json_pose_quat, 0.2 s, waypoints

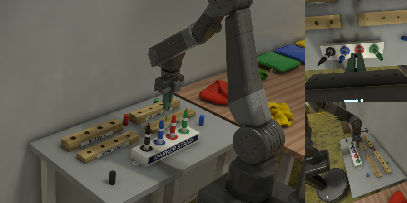R 495 -75 165, 0 -1 -100, 1 -100 1, 4. Base. Camera -517 1135 960, 60 -67 -44, -72 -69 8
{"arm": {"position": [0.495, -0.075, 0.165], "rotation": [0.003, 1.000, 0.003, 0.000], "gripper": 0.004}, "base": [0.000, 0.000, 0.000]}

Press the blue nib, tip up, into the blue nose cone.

{"arm": {"position": [0.476, -0.039, 0.177], "rotation": [0.000, 1.000, 0.004, -0.001], "gripper": 0.000}}
